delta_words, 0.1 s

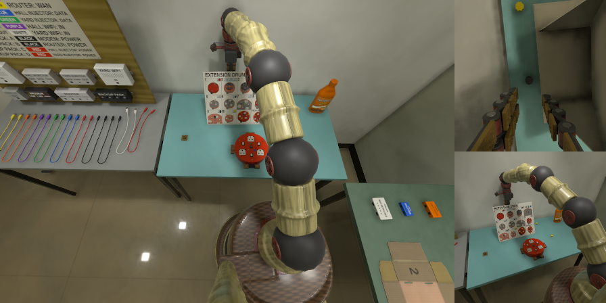R 21 695 777, 1 100 -3, -5 -3 -100, 36. Base. Camera 860, 0 89 45, 100 0 0

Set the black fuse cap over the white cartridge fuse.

R down 39 tipaway 0 B500500500
